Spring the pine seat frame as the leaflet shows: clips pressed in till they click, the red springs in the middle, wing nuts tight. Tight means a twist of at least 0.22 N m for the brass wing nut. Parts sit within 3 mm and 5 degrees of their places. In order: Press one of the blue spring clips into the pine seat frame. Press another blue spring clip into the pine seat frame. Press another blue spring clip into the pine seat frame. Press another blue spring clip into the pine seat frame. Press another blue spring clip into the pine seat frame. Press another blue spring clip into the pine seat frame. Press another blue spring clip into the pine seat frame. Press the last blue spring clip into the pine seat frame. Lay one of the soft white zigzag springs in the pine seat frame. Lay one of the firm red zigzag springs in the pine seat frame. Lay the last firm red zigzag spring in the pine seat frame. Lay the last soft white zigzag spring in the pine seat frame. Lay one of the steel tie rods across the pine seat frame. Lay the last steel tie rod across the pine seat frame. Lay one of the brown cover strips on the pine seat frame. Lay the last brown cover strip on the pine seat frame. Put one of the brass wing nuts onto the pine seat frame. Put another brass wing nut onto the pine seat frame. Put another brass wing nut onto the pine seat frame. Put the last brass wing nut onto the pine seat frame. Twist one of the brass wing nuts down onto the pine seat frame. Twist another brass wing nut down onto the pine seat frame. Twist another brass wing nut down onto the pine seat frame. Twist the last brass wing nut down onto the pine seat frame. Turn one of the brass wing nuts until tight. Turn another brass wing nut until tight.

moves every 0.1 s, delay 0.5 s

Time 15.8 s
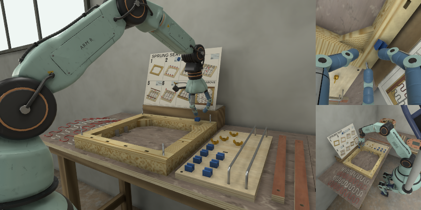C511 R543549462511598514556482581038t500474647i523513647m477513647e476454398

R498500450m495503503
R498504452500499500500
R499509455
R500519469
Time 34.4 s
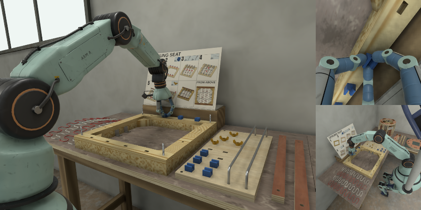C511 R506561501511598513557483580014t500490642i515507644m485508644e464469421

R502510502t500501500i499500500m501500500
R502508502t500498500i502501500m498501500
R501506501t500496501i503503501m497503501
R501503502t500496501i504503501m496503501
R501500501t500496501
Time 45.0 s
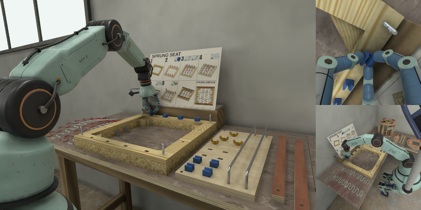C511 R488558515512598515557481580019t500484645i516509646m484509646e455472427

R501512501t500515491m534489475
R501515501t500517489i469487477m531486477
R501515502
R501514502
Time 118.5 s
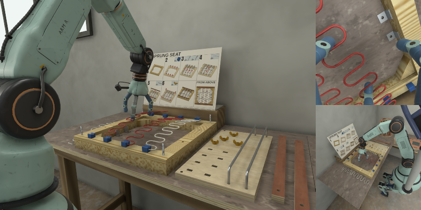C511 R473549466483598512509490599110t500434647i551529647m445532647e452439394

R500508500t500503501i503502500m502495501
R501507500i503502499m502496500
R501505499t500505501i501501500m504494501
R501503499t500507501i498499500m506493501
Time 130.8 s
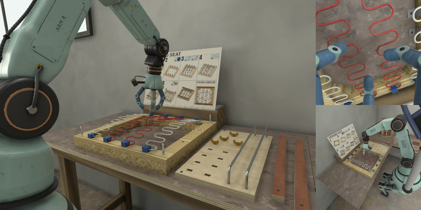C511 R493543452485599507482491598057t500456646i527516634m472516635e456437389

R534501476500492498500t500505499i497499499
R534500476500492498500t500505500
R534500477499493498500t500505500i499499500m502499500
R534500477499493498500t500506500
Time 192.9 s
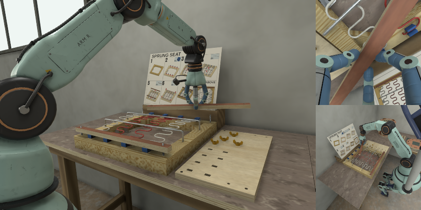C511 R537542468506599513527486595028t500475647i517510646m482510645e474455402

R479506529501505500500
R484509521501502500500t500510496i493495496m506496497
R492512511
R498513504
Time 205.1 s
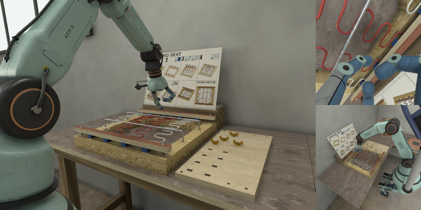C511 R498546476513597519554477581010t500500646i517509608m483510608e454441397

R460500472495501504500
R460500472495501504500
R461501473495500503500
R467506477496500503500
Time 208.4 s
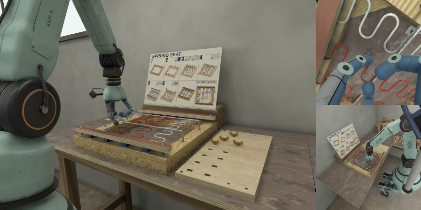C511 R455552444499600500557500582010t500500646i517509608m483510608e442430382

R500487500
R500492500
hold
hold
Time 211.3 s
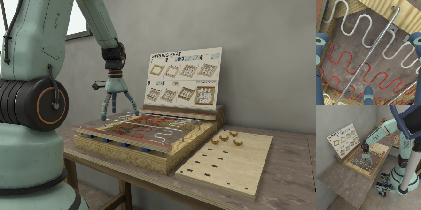C511 R456546454499600500557501582143t500419647i570540647m430540647e441429388

R521500497t500506500i490495500m509495500
R526500497t500505500i490494500m510495500
R531500497t500504500i490494500m510494500
R533500497t500505500i490494500m510494500
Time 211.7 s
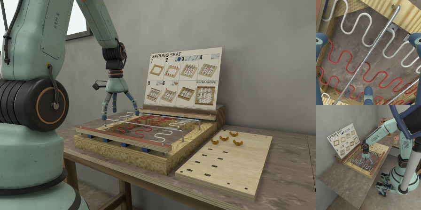C511 R458546454499600500557501582128t500429647i562536647m437536647e441429388

R534500496t500507500i490494500m510494500
R534500496t500508500i490494500m510494500
R534500497t500509499i490494496m510494497
R534500497500503499500t500509500i490494492m510494493
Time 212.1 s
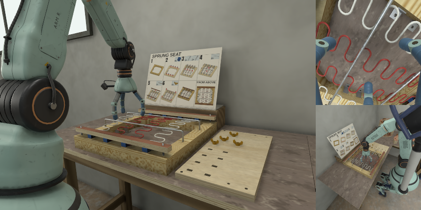C511 R469546453499600500557501582106t500436647i551529647m448530647e444430389

R534500496500506499500t500509500i489494488m510494489
R534500496500508499500t500509499i490494489m510494488
R534500496500509500500t500511493i490495493m510495492
R534500497500509500500t500512489i491495497m510495496
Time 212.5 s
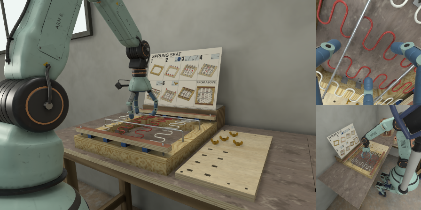C511 R484546451499600500557501582082t500445647i539523646m460523646e448431391

R534501497499509499500t500513487i495497499m509495499
R534500497499508499500t500512492i495497500m505497500
R534500496500508499500t500509496m503498500
R534500496500509499500t500506499
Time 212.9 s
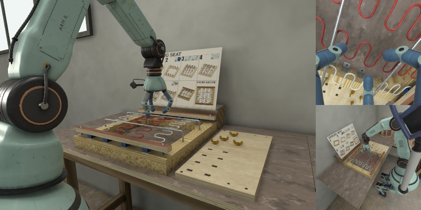C511 R499546449499600500566501575054t500457645i526515633m473515634e453434394

R534500496500509499500t500505500
R533500497500508500500t500505500
R534500497500509500500t500504499i499499499m501499499
R534501497500509499500t500503498i497498498m503498498
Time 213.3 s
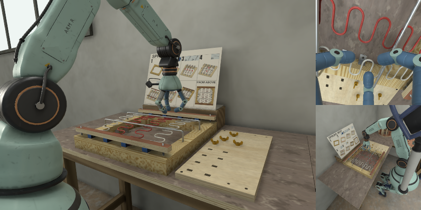C511 R514546448499600500575501566033t500472633i520511633m481511633e460438397

R534501496500508499500t500500499i499499499m501499499
R534500496500508499500t500500501i500500501m500500501
R534500496500509499500t500500501i501501501
R534500496500509499500
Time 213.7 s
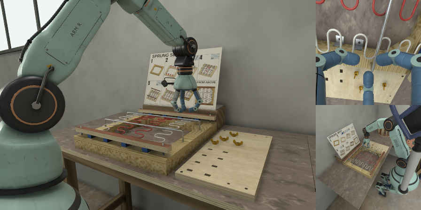C511 R529546446499600500584501555028t500478633i519511633m481511633e469443399

R534500497500509500500
R535500497500509500500
R534501496500508499500
R533503496500508499500
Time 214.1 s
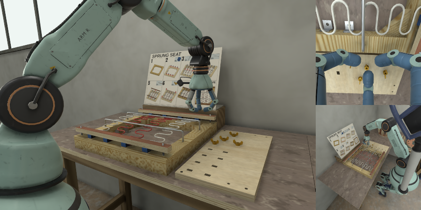C511 R545546444499600500590501543026t500478633i518510632m482510632e477450401

R533507497500509499500
R528515498500509499500
R522523498500509500500
R513527499501508500500
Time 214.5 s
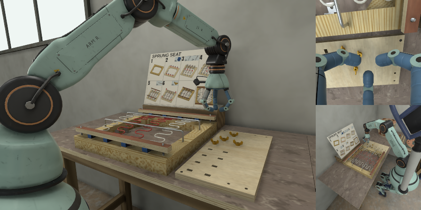C511 R560546443499600500595501531026t500479633i518511633m482510633e487459402

R505528500501508499500
R501524500500509499500
R500519500500509499500
R500515500500508499500
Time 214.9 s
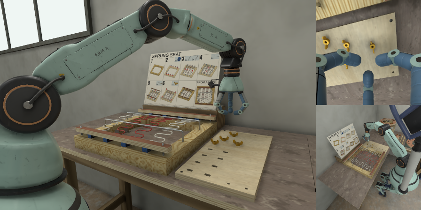C511 R572552441499600499598501518026t500479633i518511633m482510633e497472403

R499512500500508500500
R500507500500506500500
R500503500
hold
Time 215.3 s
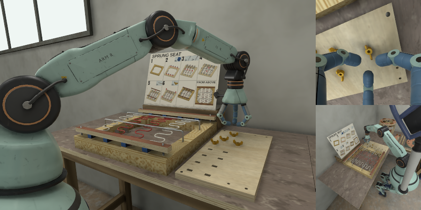C511 R574563441500600500600500504026t500479633i518511633m482510633e499476404

hold
R500507500
R501514500
R501515500
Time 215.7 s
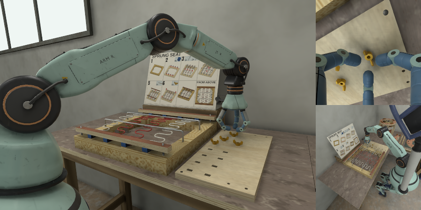C511 R573566441500600500600500496026t500479633i518511633m482510633e499477404

R500513500
R500508500
hold
hold
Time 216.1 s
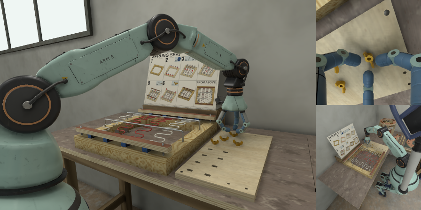C511 R573569441500600500600500496026t500479633i518511633m482510633e500479404

Rt500505500i496498500m504498500
hold
Rt500505500i496497500m504498500
Rt500504500i496497500m504498500
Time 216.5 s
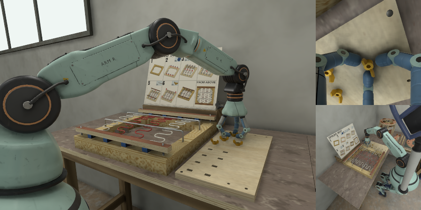C511 R574573441500600500600500496026t500479633i518511632m482510633e501480405

Rt500504500i496497500m504498500
Rt500504500i500500501m504498500
Rt500502498i496498497m504498497
Rt500508494i487493490m512493490
Rt500513489i480488482m519489482
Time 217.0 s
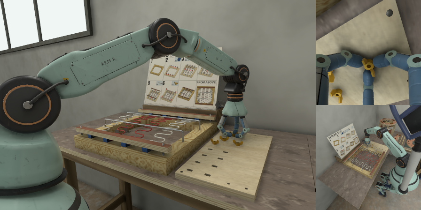C511 R574573441500600500600500496016t500484632i514508632m486508633e501480405

Rt500514489i479488481m519490483
Ri480488482
hold
hold
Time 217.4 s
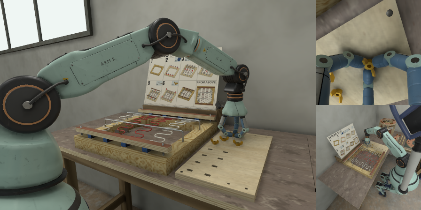C511 R574573441500600500600500496011t500487632i513507632m489506631e501480405

R500489500
R500477500
R499465500500498500500
R498458501500494500500
R492454506500491500500
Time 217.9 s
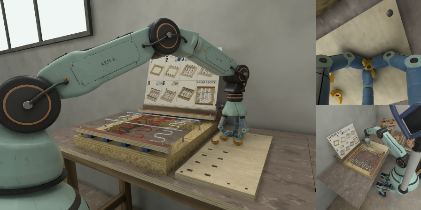C511 R574573441500600500600500496010t500487631i512507631m490505631e501480405

R484458513500488501500
R473472523500486501500
R464487530500486500500
R460495534500487500500
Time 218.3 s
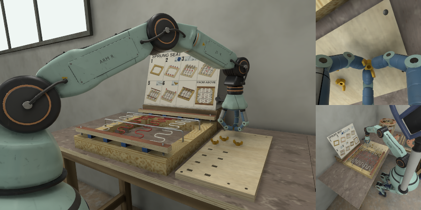C511 R573561441500600500600500499010t500487631i512507631m490505631e498474403

R460498534500487501500
R460500534500486501500
R460500534500487500500
R459500534500487500500
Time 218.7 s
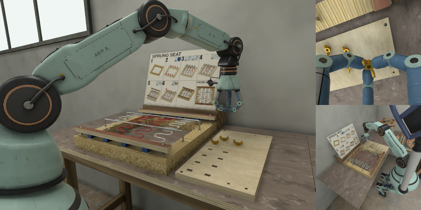C511 R564546449500600500598500517010t500487631i512507631m490505631e490465406

R460499534500487500500i480487482m519491485
R460500533500487501500
R460500533500487501500
R460500534501486501500
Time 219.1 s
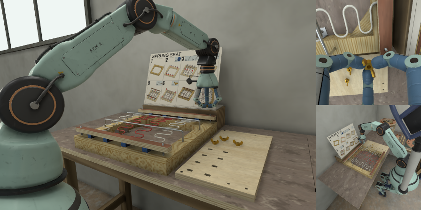C511 R547546464500600500593500537010t500487631i512507631m490505631e481460411

R460500534501486500500
R460500534500487500500t500513490i480488482m517492485
R459499534500487501500
R460500533500487501500
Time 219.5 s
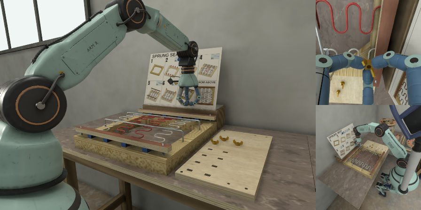C511 R529545479500600500584500555010t500487631i512507632m490505631e473459417

R460500534501487500500
R460500534501491500500
R460500534500495500500t500512491i481488483m517492487
R460501534
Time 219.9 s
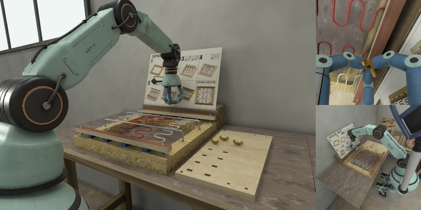C511 R511545494500600500570500571010t500487631i512507632m490505631e466461424

R461503533
R467509527
R475515521
R487518512
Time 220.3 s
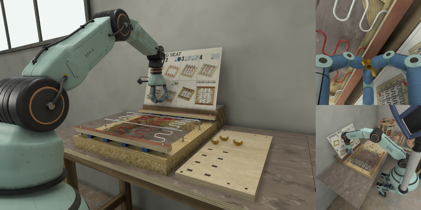C511 R493545509500600500558500581010t500487631i512507632m490505631e459467432

R497517503
R500510500
hold
hold
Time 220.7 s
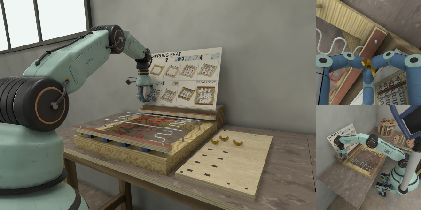C511 R478548522500600499557501582010t500487631i513507632m490505631e453477440

hold
R501502499502500501500m516493487
R502504498503500501500
R501505498502500500500
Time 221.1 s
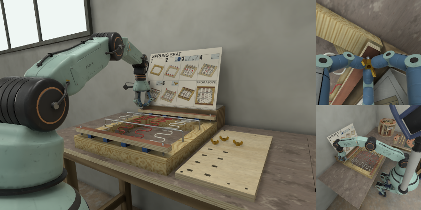C511 R476554524500600500557500582010t500487631i513507632m490505631e452479441

R500505500
R500505501
R501504500500502500500
R500504500500505500500
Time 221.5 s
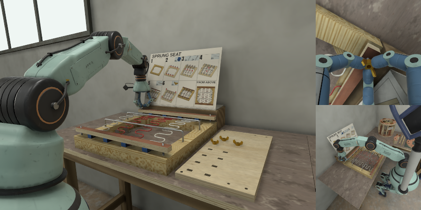C511 R476555524499600502557499582010t500487631i513507632m490505631e453477440

R500504500500508500500
R500503500499510500500i480488482m516492487
R500502500499509500500
R500500500500506500500
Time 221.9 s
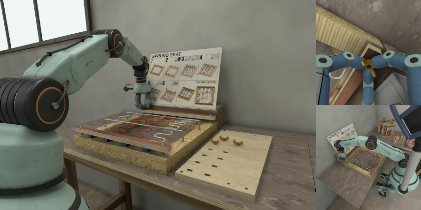C511 R476556524499600503558498581010t500487631i513506632m490506631e453477440

R500498500
hold
hold
Rt500507496i489493492m509496494
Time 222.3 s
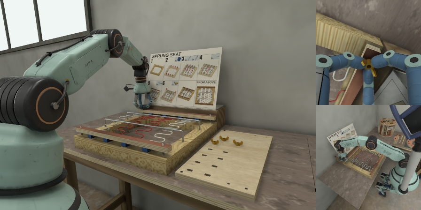C511 R476556524500600503568498573010t500487631i513506632m491506631e453477440

Rt500500499i499500500m501500500
Rt500498500i502501500m498501500
Rt500496500i503502500m496502500
Rt500496499i503502499m496502499
hold
Rt500498500m498501500
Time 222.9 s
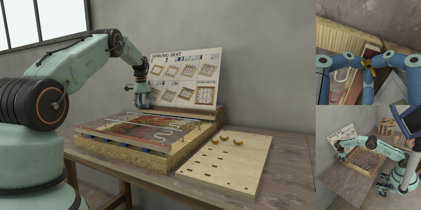C511 R476556524500600503569498572010t500487632i513506632m491506631e453476440

hold
Rt500499500
Rt500499500i499500500
hold
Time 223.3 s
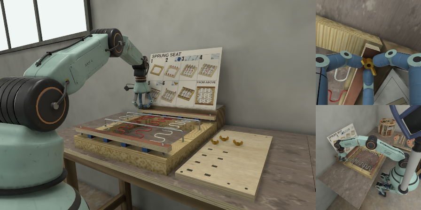C511 R476555524500600503570498572019t500482631i517508632m487508631e453476440

Rt500501500
Rt500501500
R500494500
R501484500
R507478492
R519479478m498501500
R529486467t500498501i502501501m496502501
R534494462i502502501
R535499460499499500500t500497501
